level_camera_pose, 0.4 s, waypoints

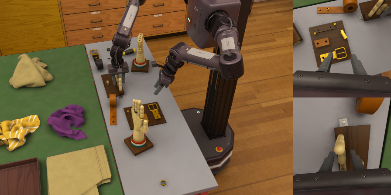R -150 1245 1512, 1 100 0, -96 1 -28, 41. L 58 1151 1340, -43 90 3, 6 0 100, 46. Camera 1295, 0 67 74, 100 -1 0
R463811628501600500404501472041 L515788585457590503506500600046

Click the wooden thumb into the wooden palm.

R462811628501600500404501472001
